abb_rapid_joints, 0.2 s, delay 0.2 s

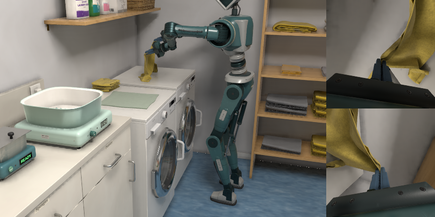R joints 72 28 -76 94 10 -65 -37, 669 -91 281, 94 4 -33, 30 35 89, 2. L joints 96 23 -120 96 14 -68 42, 642 101 220, 94 6 -33, -29 -35 -89, 3. Torso joints 479. Base. Camera -646 2468 703, 42 -85 -32, -90 -44 0
T_ROB_R: MoveAbsJ [72.4,28.2,-76.3,94.1,9.5,-64.9,-36.5], vmax, fine, tool0;
T_ROB_R: g_MoveTo 2.5;
T_ROB_L: MoveAbsJ [96.3,22.9,-119.8,96.5,14.1,-68.3,42.5], vmax, fine, tool0;
T_ROB_L: g_MoveTo 2.6;
Set_torso [479.2];
Set_base [0.0,0.0,0.0];

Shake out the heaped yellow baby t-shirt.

T_ROB_R: MoveAbsJ [72.9,27.3,-76.8,94.1,9.4,-66.3,-37.3], vmax, fine, tool0;
T_ROB_R: g_MoveTo 0.0;
T_ROB_L: MoveAbsJ [96.0,24.0,-119.7,97.3,13.2,-68.0,43.4], vmax, fine, tool0;
T_ROB_L: g_MoveTo 0.0;
Set_base [-0.1,0.0,0.0];
